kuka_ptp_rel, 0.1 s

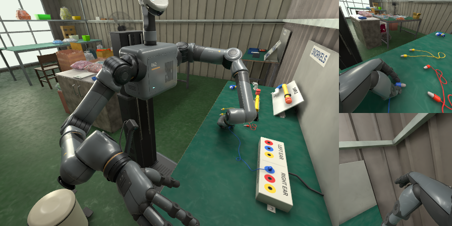R joints -14 45 31 103 -102 35 -154, 556 -455 243, 69 50 -52, 70 -64 32, 96, tips 17 -13 122, 29 106 123, 6 107 125, -18 107 121. L joints 84 38 -109 78 -85 97 56, 463 209 14, 28 55 -78, 95 -25 17, 1, tips 17 -34 124, 25 -60 126, 6 -44 75, -13 -40 67. Torso joints 630. Base. Camera 651 -610 559, -53 67 -51, 79 62 0

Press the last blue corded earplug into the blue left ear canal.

R: PTP_REL {A1 0.00, A2 -0.01, A3 0.00, A4 -0.03, A5 0.04, A6 0.00, A7 -0.05}
L: PTP_REL {A1 0.05, A2 -0.01, A3 0.03, A4 -0.02, A5 0.03, A6 0.06, A7 -0.02}
L: GRIP(0.0)
L: SET_thumb({thumb_x 0.1, thumb_y -2.9, thumb_z -0.8})
L: SET_index({index_x -0.7, index_y 0.6, index_z -1.1})
